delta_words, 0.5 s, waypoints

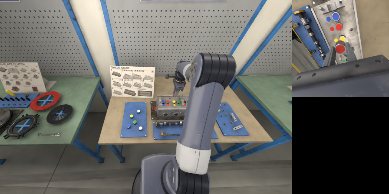R 221 563 544, -1 100 -1, -1 1 100, 29. Base. Head 0 48. Camera 778, 0 74 67, 100 0 0

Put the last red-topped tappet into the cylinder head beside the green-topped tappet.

R right 100 down 34 away 6 tipaway 0 close 6 B500500500 E500500
